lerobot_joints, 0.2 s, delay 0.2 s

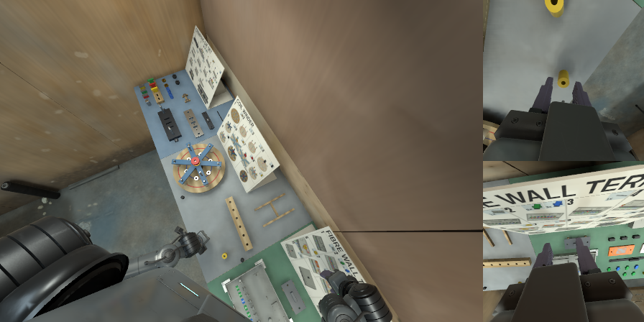R joints -34 10 0 133 45 -102 -9, 220 -324 227, 0 0 -100, -50 -87 0, 46. L joints -42 26 -34 112 13 -64 -77, 85 171 60, 0 0 -100, -96 29 0, 40. Torso joints 680. Base. Head 29 68. Camera 210 28 968, 33 18 -93, 48 -88 0
{"right_j1.pos": -34.5, "right_j2.pos": 9.5, "right_j3.pos": 0.5, "right_j4.pos": 133.2, "right_j5.pos": 44.7, "right_j6.pos": -101.6, "right_j7.pos": -9.1, "right_grip.pos": 49, "left_j1.pos": -41.5, "left_j2.pos": 25.8, "left_j3.pos": -34.2, "left_j4.pos": 112.0, "left_j5.pos": 13.5, "left_j6.pos": -64.0, "left_j7.pos": -77.3, "left_grip.pos": 42, "t1.pos": 680.3, "forward.pos": 0.0, "left.pos": 0.0, "turn_left.pos": 0.0, "pan.pos": 28.9, "tilt.pos": 67.9}

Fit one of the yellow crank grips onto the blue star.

{"right_j1.pos": -34.5, "right_j2.pos": 9.6, "right_j3.pos": 0.5, "right_j4.pos": 133.2, "right_j5.pos": 44.7, "right_j6.pos": -101.5, "right_j7.pos": -9.1, "right_grip.pos": 49, "left_j1.pos": -40.1, "left_j2.pos": 24.2, "left_j3.pos": -34.0, "left_j4.pos": 107.5, "left_j5.pos": 12.0, "left_j6.pos": -61.5, "left_j7.pos": -76.8, "left_grip.pos": 42, "t1.pos": 680.3, "forward.pos": 0.0, "left.pos": 0.0, "turn_left.pos": 0.0, "pan.pos": 28.8, "tilt.pos": 67.9}
